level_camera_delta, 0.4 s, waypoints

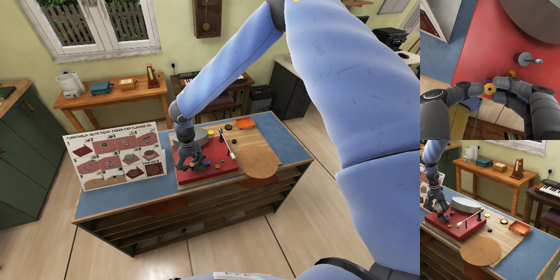R -93 723 513, 3 100 4, 82 -5 57, 13, tips 0 -22 157, 15 14 160, -15 13 160. Base. Head -7 46. Camera 1675, 0 72 69, 100 0 0

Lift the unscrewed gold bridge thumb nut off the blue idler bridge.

R500496500500500500487t500505498i500494497m500496498 B500500500
